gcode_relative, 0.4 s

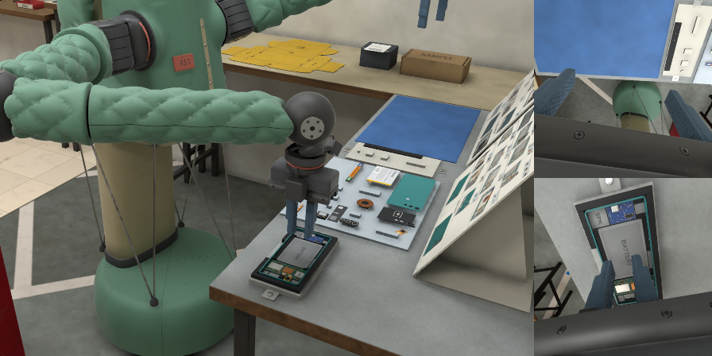R 774 -388 65, 0 -1 -100, 98 17 0, 22. L 693 315 318, 0 0 -100, 0 -100 0, 110. Camera 1211 -1103 600, -52 72 -46, 80 60 3

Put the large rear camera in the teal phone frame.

T1 G91 G1 X-38.7 Y98.5 Z7.2
T2 G91 G1 X0.9 Y0.0 Z-0.6
